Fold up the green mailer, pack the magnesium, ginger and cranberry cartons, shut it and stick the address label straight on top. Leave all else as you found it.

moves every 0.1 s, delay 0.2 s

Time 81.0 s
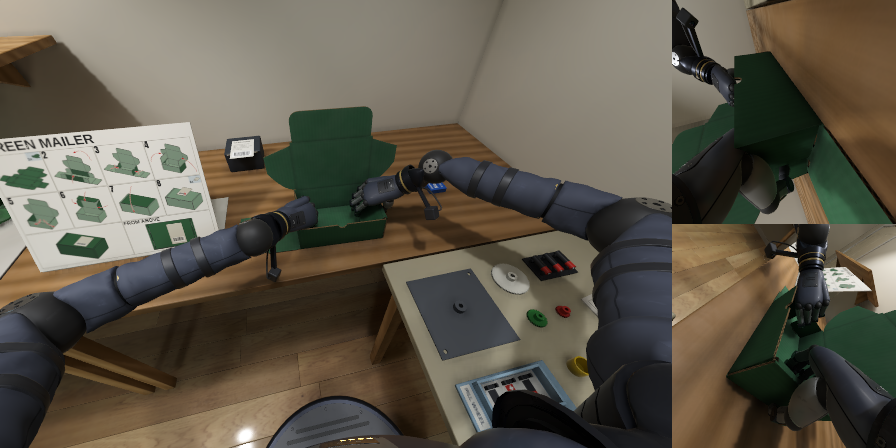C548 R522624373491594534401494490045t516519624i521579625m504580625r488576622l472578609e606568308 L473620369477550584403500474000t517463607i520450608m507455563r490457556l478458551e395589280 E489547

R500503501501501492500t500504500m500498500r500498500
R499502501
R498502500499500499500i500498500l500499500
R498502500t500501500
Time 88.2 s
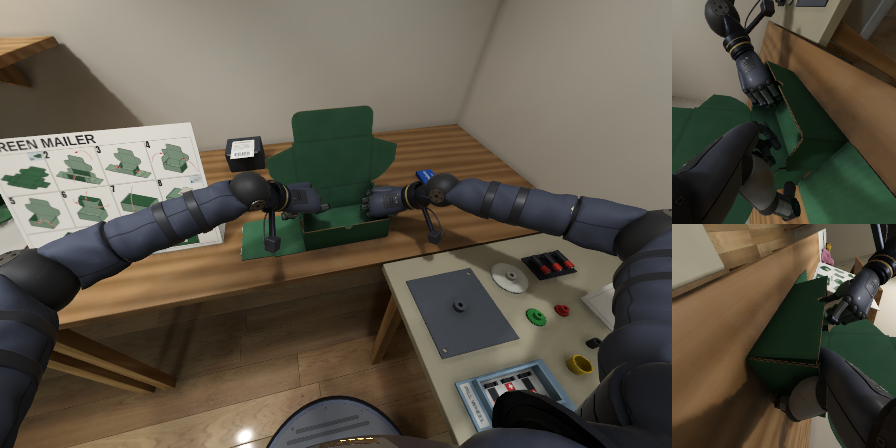C547 R527626377493577564401503486007t516534624i520555623m504558624r487560621l473559609e612568303 L477617364485585550404501471032t516486608i516421609m506456574r490460562l478461558e397575289 E489547

R502526500504499498500 L464485489480488485500r500500502
R502524500504499496500 L457492493481488486500r500500502
R502519500504499495500 L451503498484488488500
R502514500504499495500 L447512502488489491500
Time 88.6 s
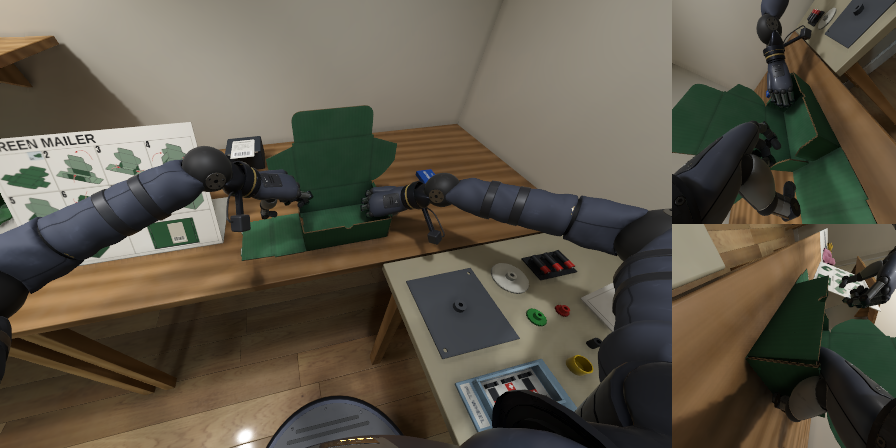C547 R527625377494576565401504486007t516535624i521555624m504558624r488559621l473560609e612568303 L467604354497596527410510457033t516486608i516421609m506456575r490460565l478461559e388570283 E489547

R502513501 L446520505490490494500e481504475
L451528505492491496500e486505479
L467540505495495498500e494512486
R502514500502501498500 L484548504498498499500
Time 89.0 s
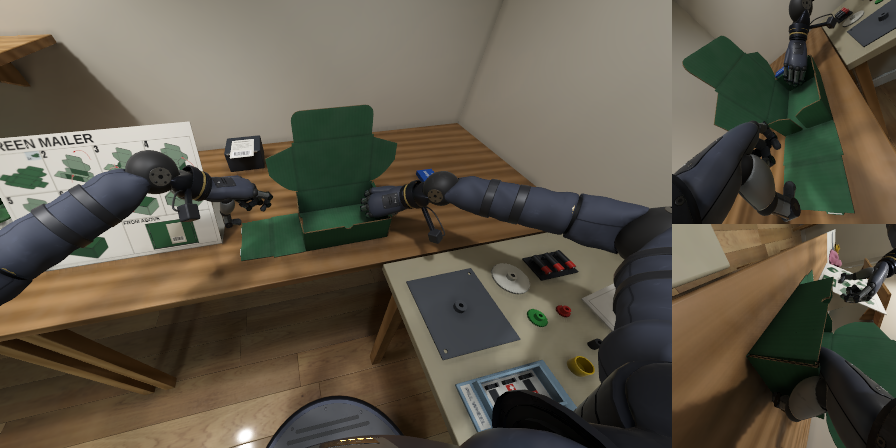C547 R527625376496575566402508484007t516535624i521556624m504558624r488559621l473560609e612567302 L444609352507599511420512441033t516486608i516421609m506456575r490460566l478461559e378571271 E489547

L495533503
L499512501
hold
L500501501
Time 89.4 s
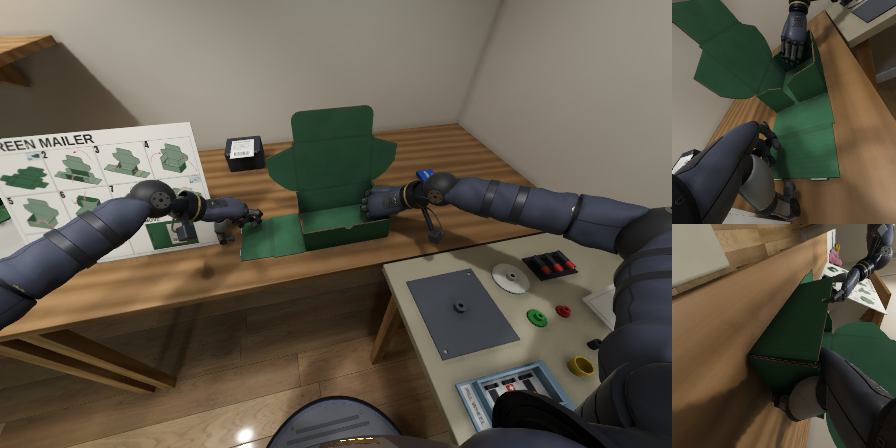C548 R527625376496575566402508484007t517535624i521556624m504558624r488559621l473560609e612567302 L438624353509599508422512438033t516486608i516421609m506456575r490460566l478461559e377577266 E489547

hold
hold
L500507500500499500500
L500512498500498500500
L500514499
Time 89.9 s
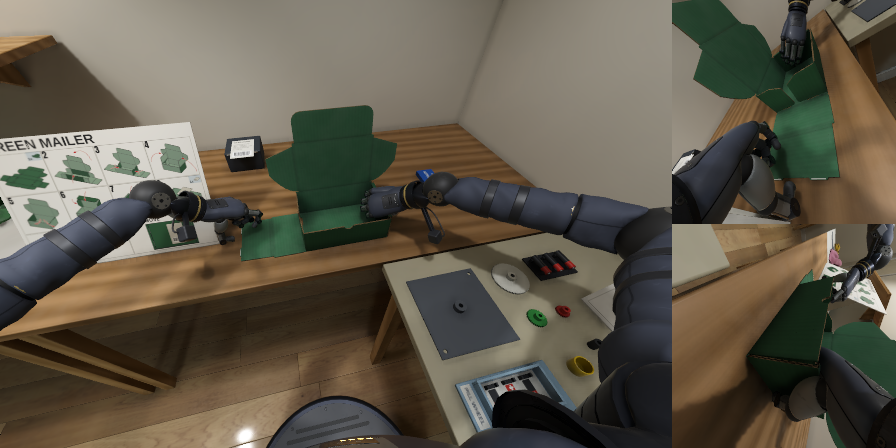C547 R527625376496575566402508484007t517535624i521556624m504558624r488559621l473560609e612567302 L438625353508599508422512438033t516486608i516421609m506456575r490460566l478461559e377577266 E489547

L501513501
L502509502
L502506502
L504504503t500499500
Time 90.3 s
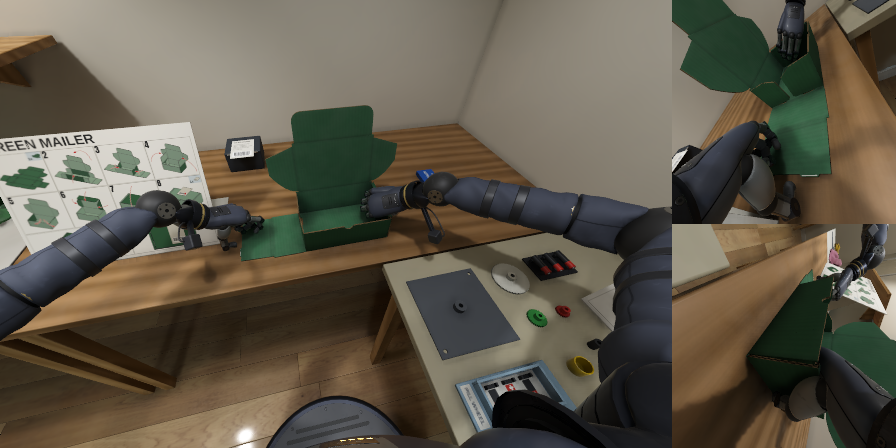C547 R527625376496575566402508484007t517535624i521556624m504558624r488559621l473560609e612567302 L438629352508599508423512437033t516486608i516421609m506456575r490460566l478461559e377580265 E489547

L507503503
L508503503
L508503503
hold
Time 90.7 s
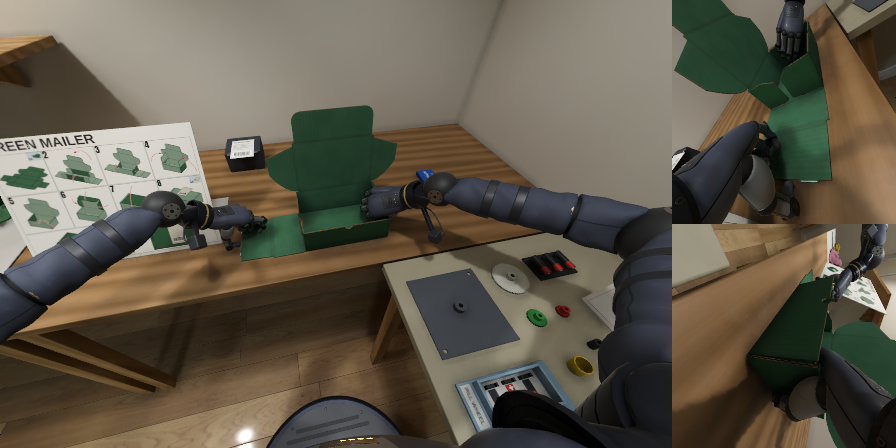C547 R527625376496575566402508484007t517535624i521556624m504558624r488559621l473560609e612567302 L440630353508599509423511437032t515485608i516421609m506456575r490460566l478461559e378580267 E489547

L504503502t501500501
Lt502499501
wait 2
L503502502t503498500
L504499502
L505495502
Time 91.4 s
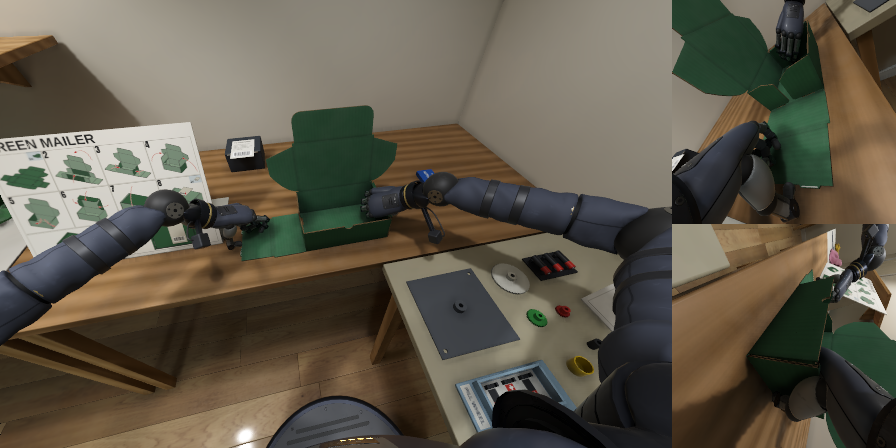C547 R527625376496575566402508484007t517535624i521556624m504558624r488559621l473560609e612567303 L441630353507599509423511437033t514487609i516421609m506456575r490460566l478461559e379580268 E489547

L506490502
L507487502t503496498
L509485502t504496498
L512485503t504495498
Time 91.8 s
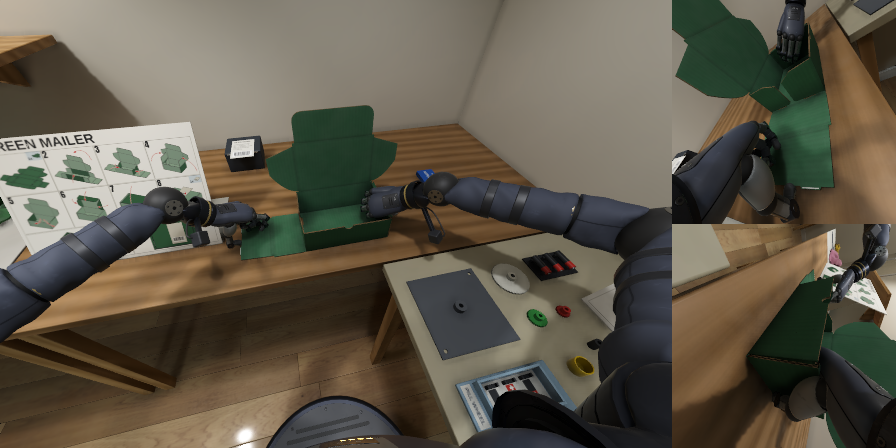C547 R527625376496575566402508484007t517535624i521556624m504558624r488559621l473560609e612567302 L441628353507599508423511437034t514488610i516421609m506456575r490460566l478461559e379579268 E489547

L514486503t504495498
L516488503t505494497
L514491503e503494507
L499498499502500496500t505494497e494499492
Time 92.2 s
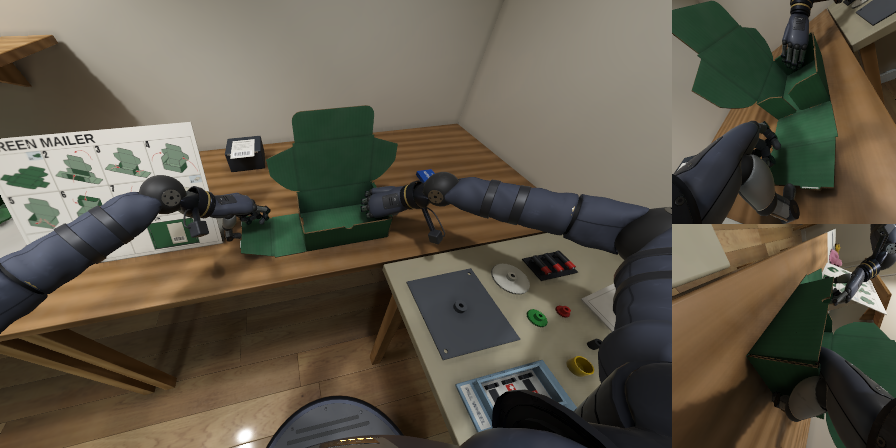C547 R528625376496575566402508484007t517535624i521556624m504558624r488559621l473560609e612567302 L443621354507599509423511437035t514488609i516421609m506456575r490460566l478461559e379577269 E489547

L483508495505500492500t505495498
L478521495507500490500t504497499
L483527498507499491500t498502501
L495525501504499495500t497504502
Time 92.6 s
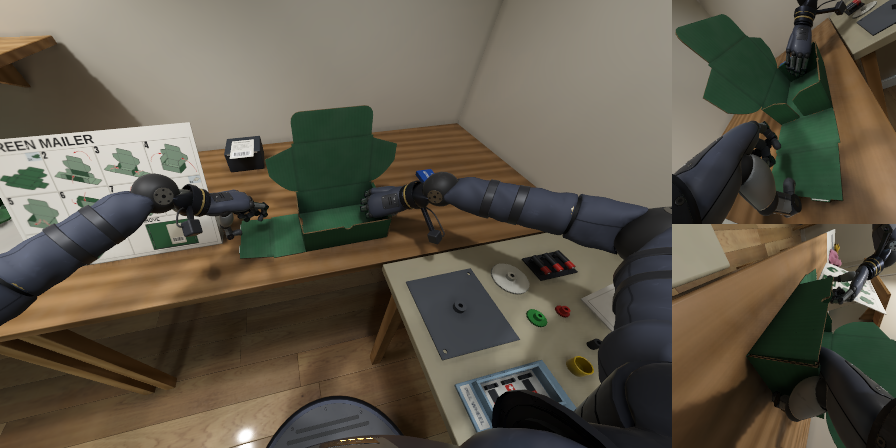C547 R527625376496575566402508484007t517535624i521556624m504558624r488559621l473560609e612567302 L443619353511599511423515438029t518483607i516421609m506456575r490460566l478461559e376577266 E489547

R502514500 L505516503t497504502
L511508504
L513502504500500500500
L512494503500500501500
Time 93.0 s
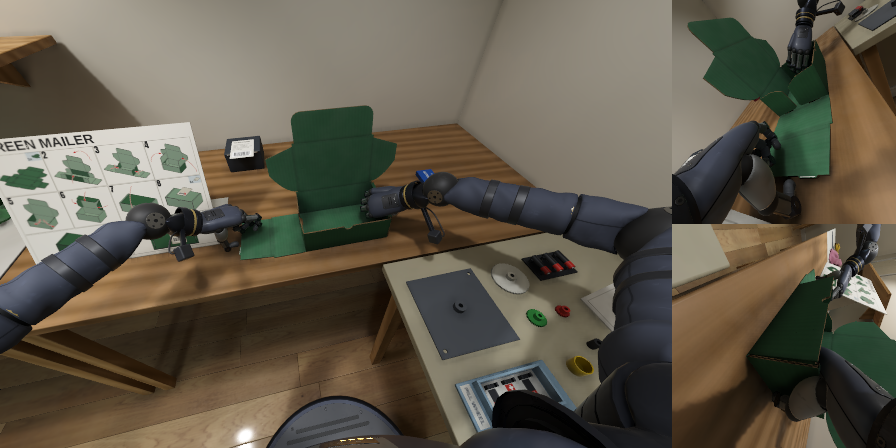C547 R527625376496575566402508484007t517535624i521557624m504558624r488559621l473560609e612567302 L439628352521596519426528439031t517484607i516421609m506456575r490460566l478461559e375584260 E489547

L512487503500500502500
L513478504500500503500t502497500e500486510
L515472504501499504500t503496499
L518468504501499505500
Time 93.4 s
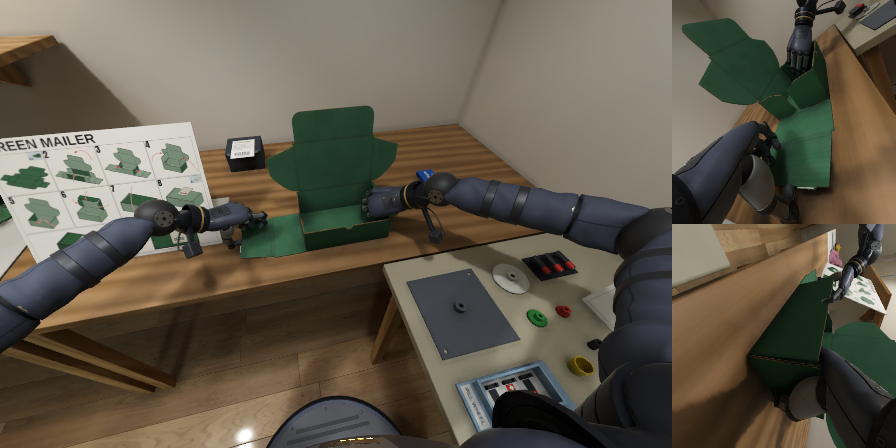C547 R528625376496575566402508484007t517535624i521556624m504558624r488559621l473560609e612567302 L443626353519596519426527439035t513488609i516421609m506456575r490460566l478461559e377582263 E489547

L522466505500499506500t504496499
L526466506500499506500
L530467507501499506500
L534471509501499507500
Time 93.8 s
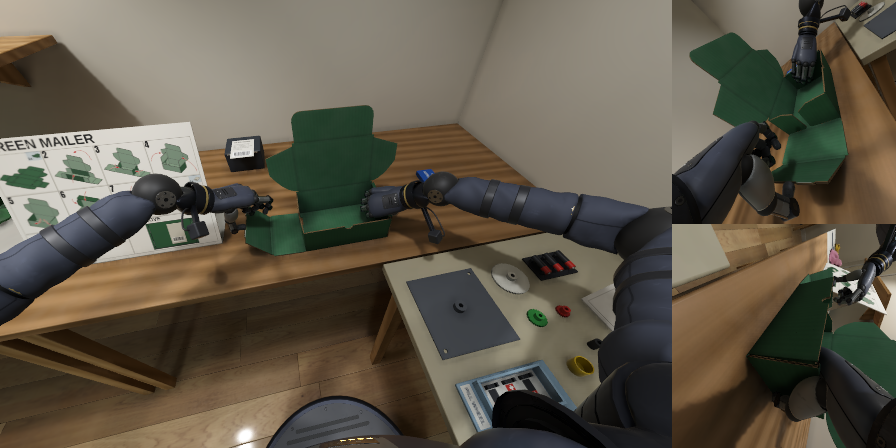C547 R527625376496575566402508484007t517535624i521556624m504558624r488559621l473560609e612567302 L449612355511597520424522438032t515485608i516421609m506456575r490460566l478461559e377575268 E489547

L537476509500498507500
L538482509500498507500e526482530
L532489508501499505500t502499500
L502500502499500502500t501500500
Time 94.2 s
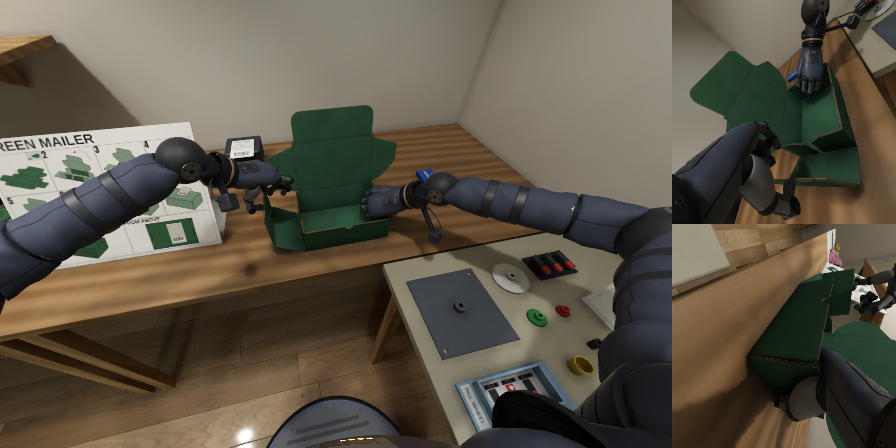C547 R527625376496575566402508484007t517535624i521556624m504558624r488559621l473560609e612567302 L462599358501598521424515437031t516485608i516421609m506456575r490460566l478461559e385568280 E489547

L470511496497501499500
L454520493496501496500
L454525492495500496500t500500501
L455522492496500497500
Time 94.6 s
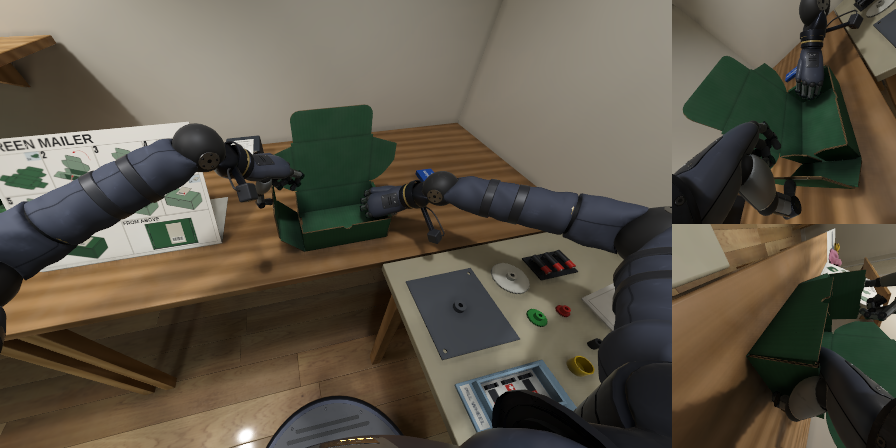C547 R527625376496575566402508485007t517535624i521557624m504558624r488559621l473560609e611567302 L463598358497598520423511437031t517485608i516421609m506456575r490460566l478461559e386566282 E489547

L458512490497500498500t499501500
L472489481498500498500e481490476
L489470472499499499500
L495474468501490498500t499500500
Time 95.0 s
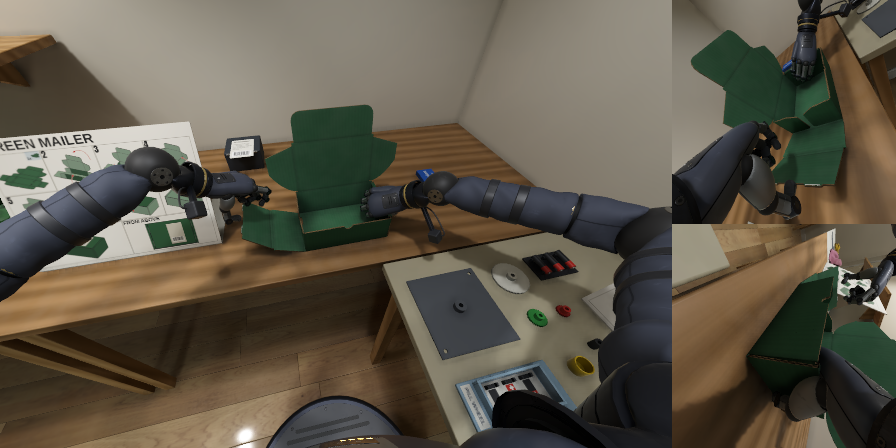C547 R527625376496575566402508484007t517535624i521556624m504558624r488559621l473560609e612567302 L446606354502599515424511437032t517485609i516421609m506456575r490460566l478461559e376570269 E489547

L494489470502481495500
L493498478503477493500
L495500488503475493500
L497501494503474493500
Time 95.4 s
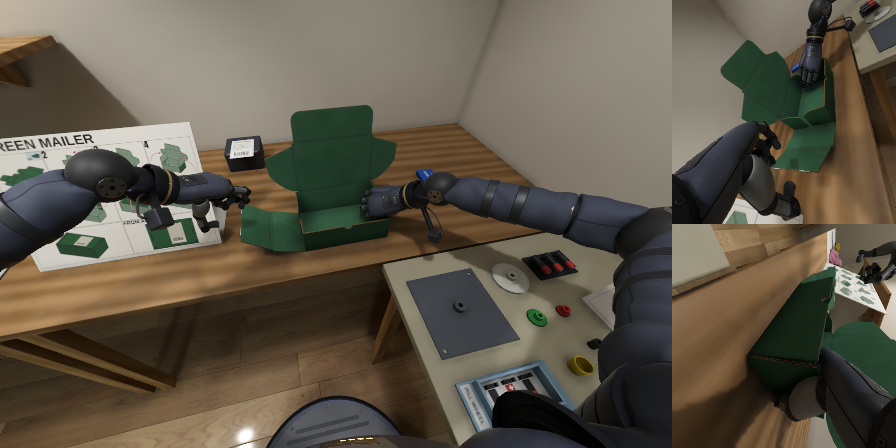C547 R527625376496575566402508485007t517535624i521556624m504558624r488559621l473560609e612567302 L440597341504599516431514429032t516485608i516421609m506456575r490460566l478461559e368565257 E489547

L497501497504475493500
L498501500503484495500
hold
L500501502
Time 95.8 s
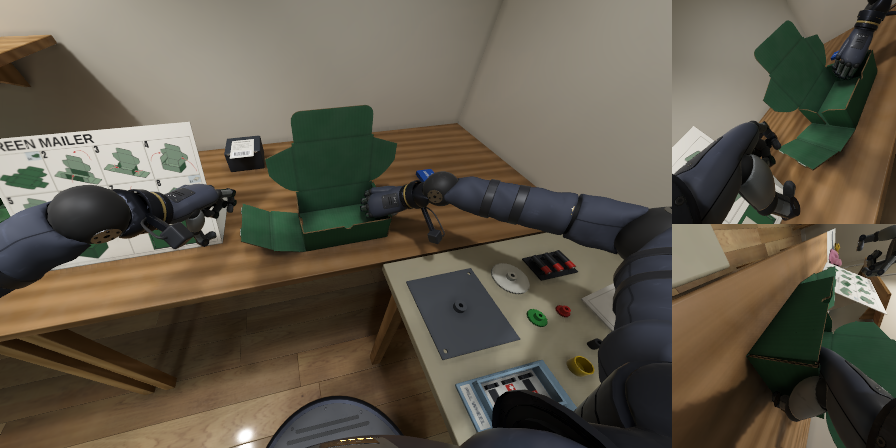C547 R527625376496575566402508485007t517535624i521556624m504558624r488559621l473560609e612567302 L438596335507597525468526409032t515485608i516421609m506456575r490460566l478461559e366567250 E489547

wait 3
Lt500501501i499499502
Lt501504507i500493509m500499511r500501505l501501501
Lt501513514i502484515m499491532r499499525l502503513
Lt500521513i504480512m498462546r496473550l499491538
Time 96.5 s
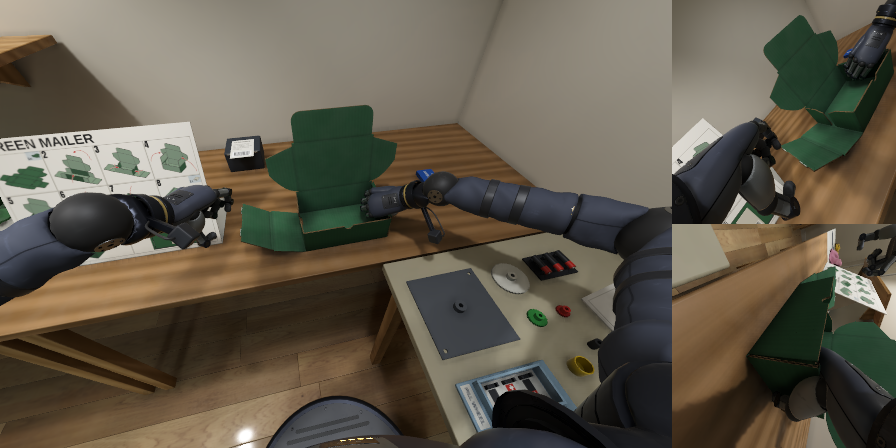C547 R527625376496575566402508484007t517535624i521556624m504558624r488559621l473560609e612567302 L438596335507596527473528408032t515485608i516420609m506456575r490460566l478461559e366567250 E489547

Lt498521507i505485506m498441536r497442548l493458546
Lt501514501m499449516r499442527l491438528
Lt500506499i502497499m500476501r501466506l495448504
Lm500491499r501484498l499474494
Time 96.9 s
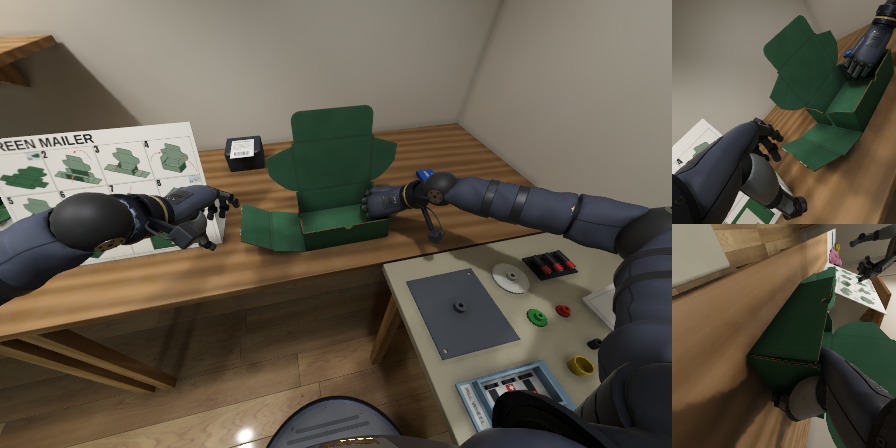C547 R527625376496575566402508484007t517535624i521556624m504558624r488559621l473560609e612567302 L438596335507596527473528408082t516506624i519398625m504421623r487434618l477450600e366567250 E489547

Lt499500500r500491498l500490495
Lt499492501i500501500m500505500r500498498l501500500
L497504502501495500500t499483502i500509500m500513501r500510499l501509504
L494508503502489500500t500485501m500513501r500511500l500511505
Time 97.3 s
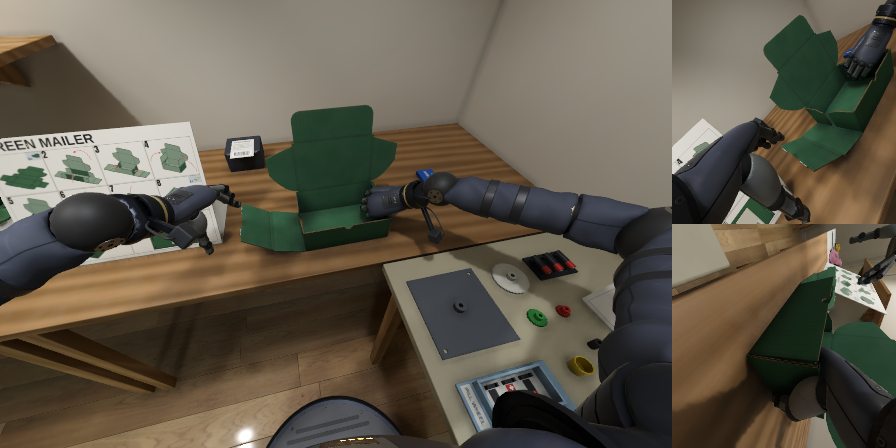C547 R527625376496575566402508484007t517535624i521556624m504558624r488559621l473560609e612567302 L438596335507596527473528408096t516512623i521398626m504394625r488396622l472398603e366567250 E489547

L494510504502486499500t500488500i500507499m500512500r500512500l500510504
L493512504502486499500t500497500i500507499m500504500r500505500
L493514504503486500500t500497500i500503500m500505500r500505500l500502500
L494516503503486500500i500504500r500505500
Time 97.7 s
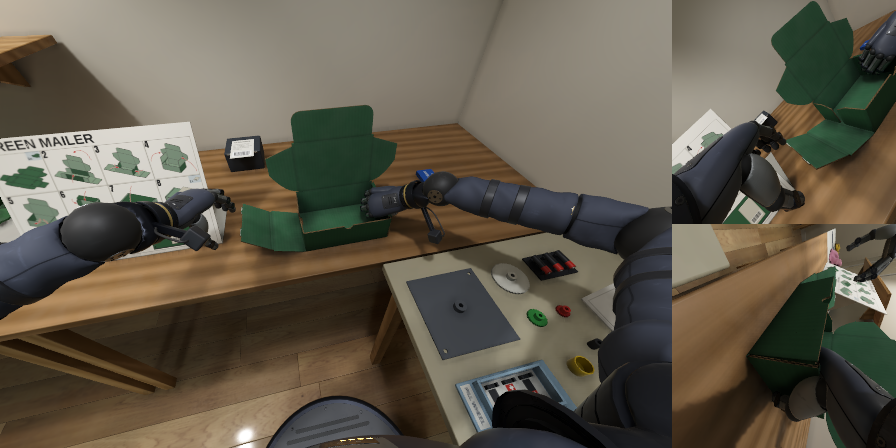C547 R527625376496575566402508485007t517535624i521556624m504558624r488559621l473560609e612567302 L436598336504595530486530406072t515495625i521408626m504409626r488407622l473410609e367570250 E489547

L496518503502488500500t500492500m500502500
L498520503501490500500t500499500i500501500m500502500r500502500e505510506
L499522503500493500500t500493500i500503500m500503500
L500522502500495500500t500503500i500501500m500501500
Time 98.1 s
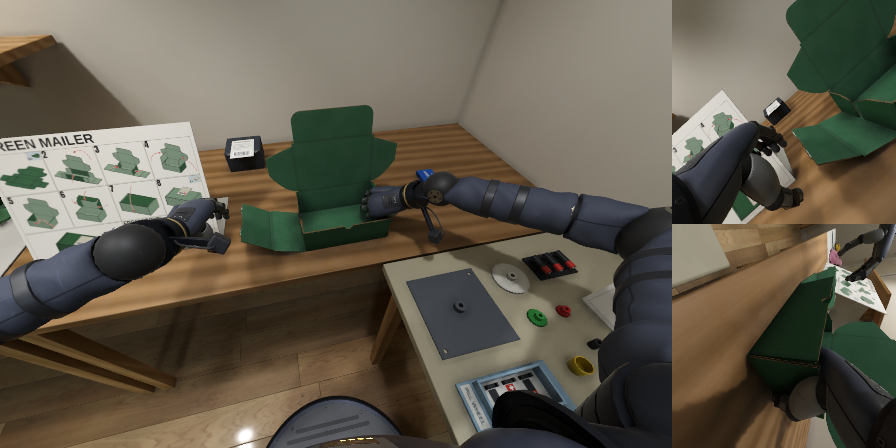C547 R527625376496575566402508484007t517535624i521556624m504558624r488559621l473560609e612567302 L433605337498594534505534406063t515491625i521414626m504413626r488413622l473412609e369575252 E489547

L501522501499497500500
L502521502499498500500
L502521502
L503521502
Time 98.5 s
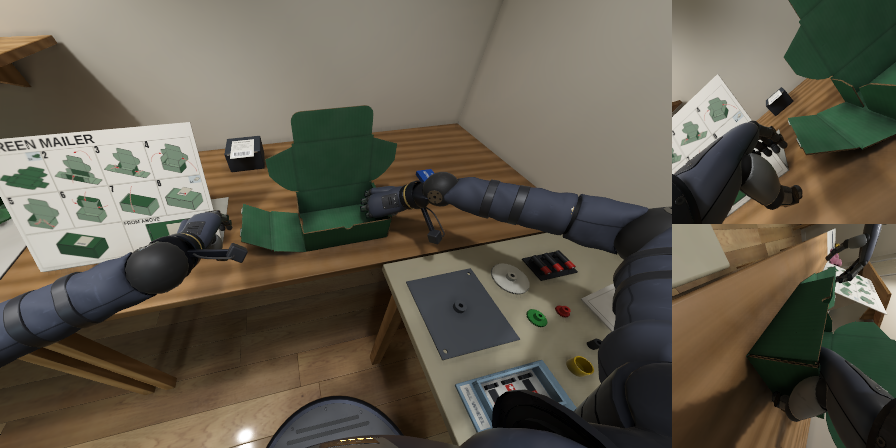C547 R527625376496575566402508485007t517535624i521556624m504558624r488559621l473560609e612567302 L433613337495594534513534407059t515489625i521415626m504415626r488414622l473412609e371580253 E489547

L507514503501500500500
L511505504502500500500
L513498505503502501500
L513493505504504501500
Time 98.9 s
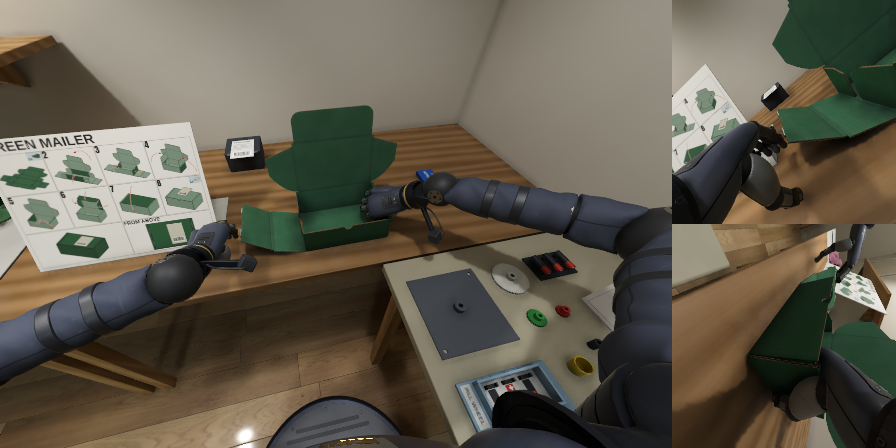C547 R527625376496575566402508484007t517535624i521556624m504558624r488559621l473560609e612567302 L435621338495594534514534407062t515492625i521415626m504415626r488414622l473412609e373585254 E489547

L513486505503508500500
L513481505501512500500i501500500e495485504
L512475506499517501500
L511471507499521502500
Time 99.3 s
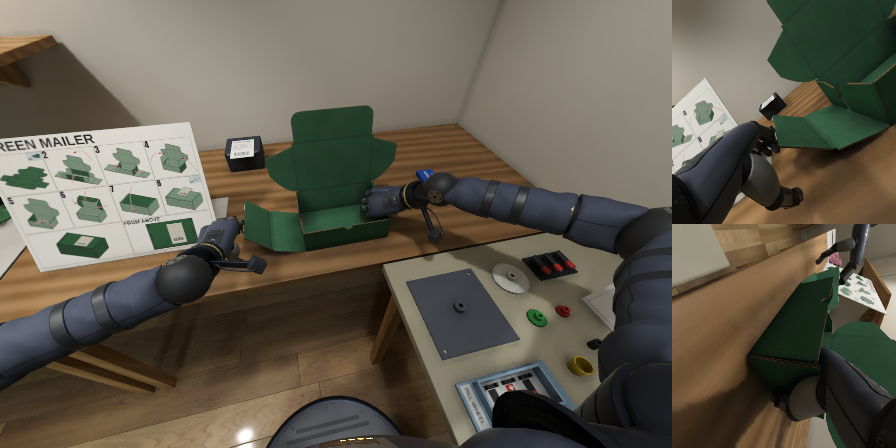C547 R527625376496575566402508484007t517535624i521556624m504558624r488559621l473560609e612567302 L441618339497592539508539408063t515492625i520414626m504415626r488414622l473412609e374586256 E489547

L513471508500523502500
L516473510501524502500
L520477512501524502500
L524481513501524502500
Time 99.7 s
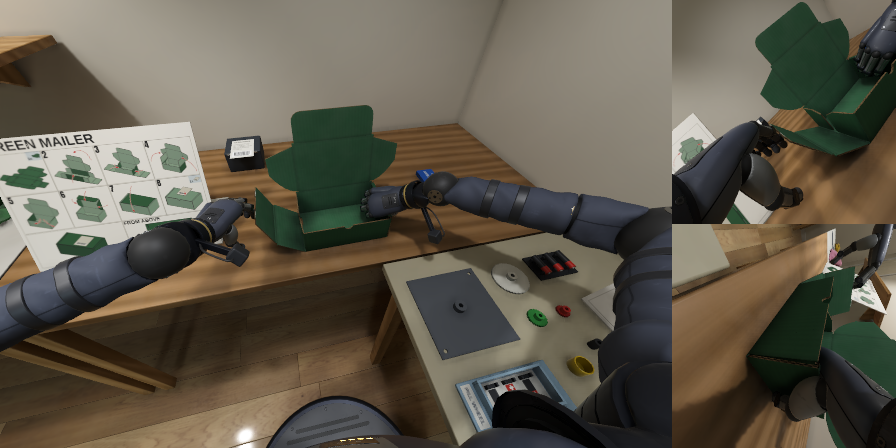C547 R527625376496575566402508484007t517535624i521556624m504558624r488559621l473560609e612567302 L447606342506592538479538410062t515492625i521415626m504415626r488414622l473412609e371575257 E489547

L527485514501523503500
L529489515502522503500
L529494515502522503500
L527499515501522502500i501499500
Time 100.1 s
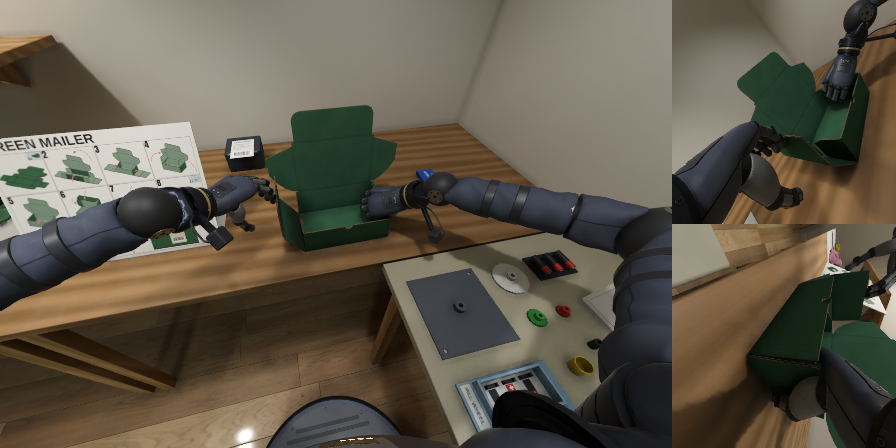C547 R527625376496575566402508484007t517535624i521556624m504558624r488559621l473560609e612567302 L457597347515592536448538424062t515492625i521415626m504415626r488414622l473412609e372567264 E489547

L526504515501521501500e516490523
L525509515502520501500i501498500
L523516513502518501500
L521523512502516501500
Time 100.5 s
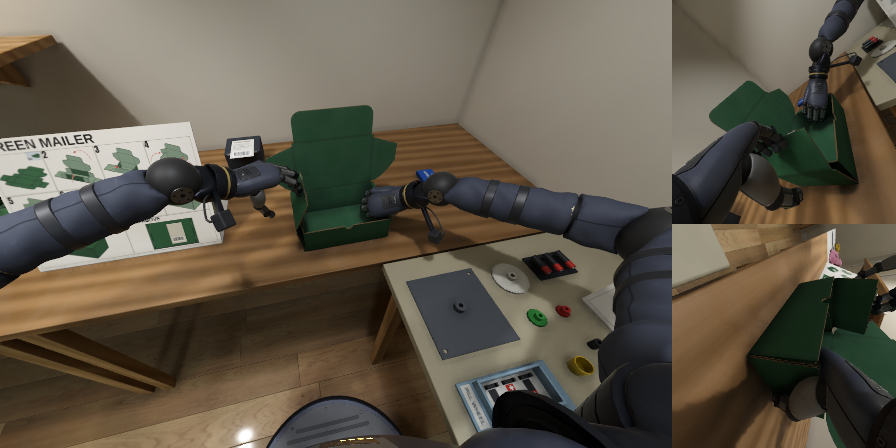C547 R527625376496575566402508484007t517535624i521556624m504558624r488559621l473560609e612567302 L470595353523592532425538446062t515492625i521415626m504415626r488414622l473412609e379562274 E489547

L517528509501511501500i500499499
L513530506
L506530503500501500500
L501528502500501500500i500499500
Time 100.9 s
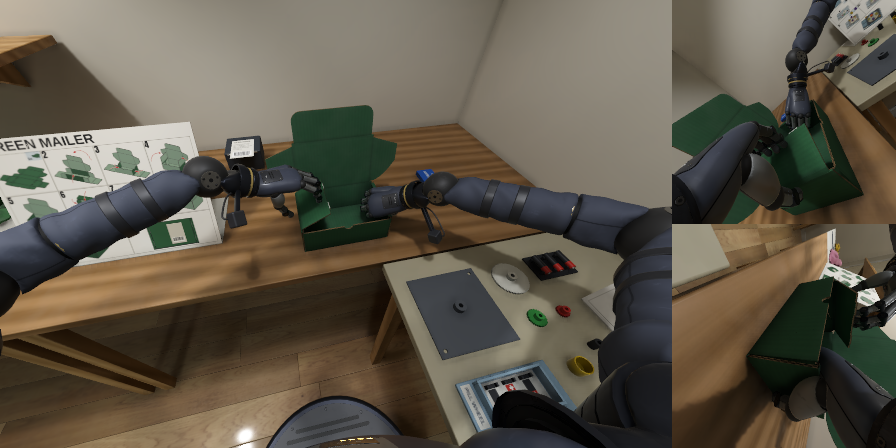C547 R527625376496575566402508484007t517535624i521556624m504558624r488559621l473560609e612567302 L478602357529591529415538465062t515492625i522415625m504415626r488414622l473412609e387569282 E489547

L498518502
L499507502
Li499501501
hold
